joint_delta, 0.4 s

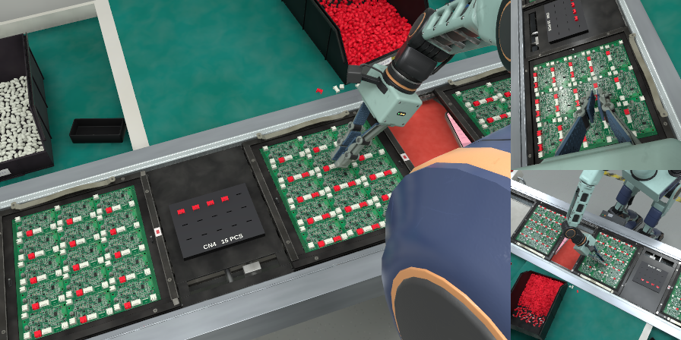R joints -3 47 1 88 34 58 55, 547 173 66, -15 48 -86, 96 29 0, 8. Torso joints 277. Base. Camera -141 300 898, 62 4 -78, -1 -100 -6

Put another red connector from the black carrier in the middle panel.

R501507500495500499498498
